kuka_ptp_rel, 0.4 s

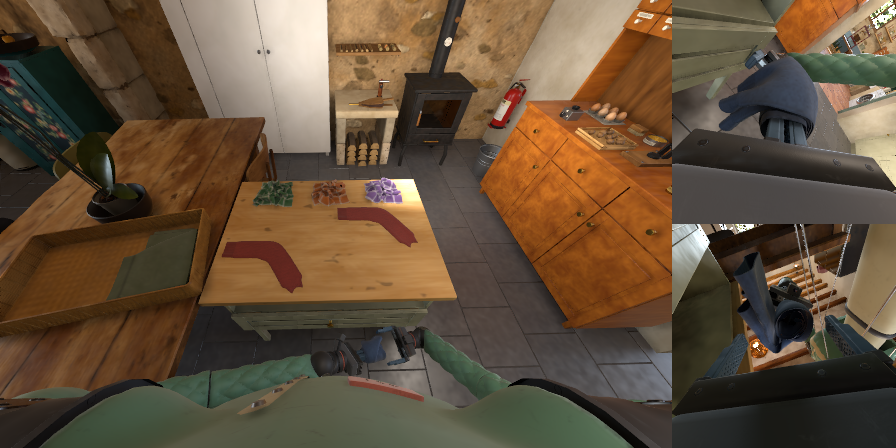R joints 1 27 -43 53 139 -103 41, 347 -198 580, -25 90 35, -96 -27 0, 108. L joints 8 30 -80 94 -146 -2 -165, 319 -136 613, 25 -90 -36, -73 -42 54, 4. Torso joints 854. Base. Head 0 50. Camera 133 -2 1609, 64 0 -77, 0 -100 0

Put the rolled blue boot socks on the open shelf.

R: PTP_REL {A1 -1.39, A2 -0.11, A3 0.21, A4 3.36, A5 -0.04, A6 2.37, A7 1.56}
L: GRIP(0.0)
